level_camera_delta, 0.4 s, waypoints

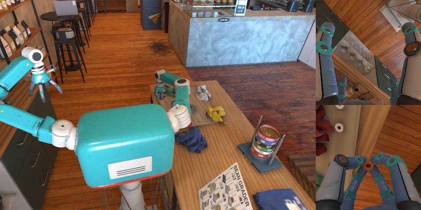R 31 936 1375, 0 100 0, -96 0 29, 10, tips 0 -14 122, 13 0 122, 0 10 121, -10 0 121. L -582 610 932, 0 100 0, 97 0 25, 126, tips 0 73 123, 73 0 123, 0 -73 123, -73 0 123. Base. Camera 1073, 1 59 81, 100 -2 0

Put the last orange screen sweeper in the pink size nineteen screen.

R499501503500500500490t501519488i472496479m504482489r517496490 L499501503500500500500 B478501483
